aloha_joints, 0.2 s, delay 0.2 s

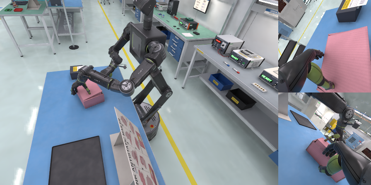R joints 27 28 -71 129 -11 -69 54, 372 31 92, 35 21 -91, 79 46 40, 40, tips 15 19 124, 21 74 126, 4 75 125, -13 79 122, -27 77 109. L joints 60 25 -62 81 56 -72 9, 556 81 90, -14 12 -98, -77 61 19, 96, tips 15 10 123, 21 -104 124, 4 -106 125, -13 -106 122, -28 -103 103. Torso joints 450. Base. Camera 556 962 855, -35 -65 -67, -91 41 8
[1.049, 0.429, -1.087, 1.414, 0.981, -1.265, 0.157, 1.00, 0.015, 0.010, 0.123, 0.021, -0.104, 0.124, 0.004, -0.106, 0.125, -0.013, -0.106, 0.122, -0.028, -0.103, 0.103, 0.474, 0.482, -1.240, 2.251, -0.195, -1.201, 0.936, 0.42, 0.015, 0.019, 0.124, 0.021, 0.074, 0.126, 0.004, 0.075, 0.125, -0.013, 0.079, 0.122, -0.027, 0.077, 0.109, 0.450, 0.000, 0.000, 0.000]

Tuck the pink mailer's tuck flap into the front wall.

[0.957, 0.497, -1.065, 1.542, 0.871, -1.146, 0.277, 1.00, 0.019, 0.008, 0.123, 0.021, -0.106, 0.124, 0.004, -0.106, 0.125, -0.013, -0.106, 0.122, -0.028, -0.104, 0.102, 0.419, 0.489, -1.284, 2.348, -0.272, -1.280, 0.940, 0.41, 0.015, 0.019, 0.124, 0.021, 0.074, 0.126, 0.004, 0.075, 0.125, -0.013, 0.075, 0.122, -0.027, 0.077, 0.109, 0.450, 0.000, 0.000, 0.000]
